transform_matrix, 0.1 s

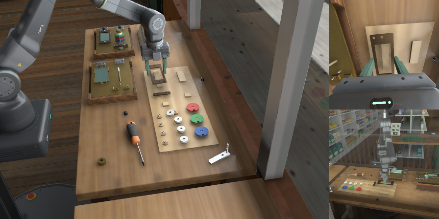R 614 168 47, 0 0 -100, 100 2 0, 57. Base. Camera 480 -1080 815, 10 79 -61, 99 -16 -4
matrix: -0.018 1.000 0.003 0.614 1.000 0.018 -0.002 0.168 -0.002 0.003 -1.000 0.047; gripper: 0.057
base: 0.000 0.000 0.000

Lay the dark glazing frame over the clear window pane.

matrix: -0.018 1.000 0.004 0.594 1.000 0.018 -0.002 0.173 -0.002 0.004 -1.000 0.091; gripper: 0.049
